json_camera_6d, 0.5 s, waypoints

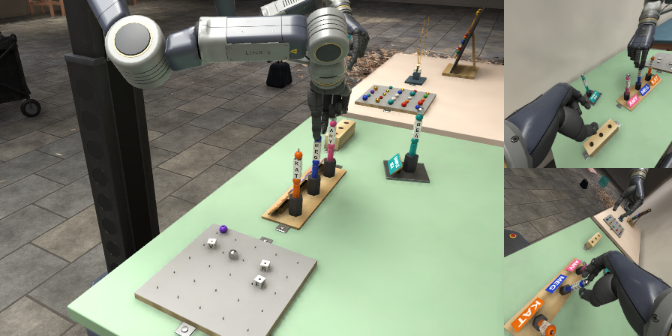R 136 -79 881, -1 89 46, 28 -44 85, 20, tips 15 29 125, 23 64 125, 6 64 126, -10 40 66, -22 39 59. L 241 -277 1131, -21 97 11, -63 -22 74, 18, tips 15 -23 124, 15 -71 126, 6 -43 74, -10 -40 66, -21 -39 59. Base. Camera 487, 0 -88 -47
{"right": {"position": [0.136, -0.079, 0.881], "rotation": [-0.959, -0.138, 0.248, 0.283, -0.442, 0.851], "gripper": 0.020, "thumb": [0.015, 0.029, 0.125], "index": [0.023, 0.064, 0.125], "middle": [0.006, 0.064, 0.126], "ring": [-0.010, 0.040, 0.066], "little": [-0.022, 0.039, 0.059]}, "left": {"position": [0.241, -0.277, 1.131], "rotation": [-0.745, -0.084, -0.662, -0.634, -0.219, 0.741], "gripper": 0.018, "thumb": [0.015, -0.023, 0.124], "index": [0.015, -0.071, 0.126], "middle": [0.006, -0.043, 0.074], "ring": [-0.010, -0.040, 0.066], "little": [-0.021, -0.039, 0.059]}, "base": [0.000, 0.000, 0.000]}

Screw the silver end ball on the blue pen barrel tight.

{"right": {"position": [0.137, -0.080, 0.881], "rotation": [-1.000, 0.000, -0.001, 0.000, -0.466, 0.885], "gripper": 0.020, "thumb": [0.015, 0.030, 0.125], "index": [0.023, 0.064, 0.125], "middle": [0.006, 0.064, 0.126], "ring": [-0.010, 0.040, 0.065], "little": [-0.021, 0.039, 0.059]}, "left": {"position": [0.241, -0.277, 1.132], "rotation": [-0.745, -0.085, -0.662, -0.634, -0.219, 0.741], "gripper": 0.018, "thumb": [0.015, -0.023, 0.124], "index": [0.015, -0.070, 0.125], "middle": [0.006, -0.043, 0.074], "ring": [-0.010, -0.040, 0.066], "little": [-0.021, -0.039, 0.060]}, "base": [0.000, 0.000, 0.000]}
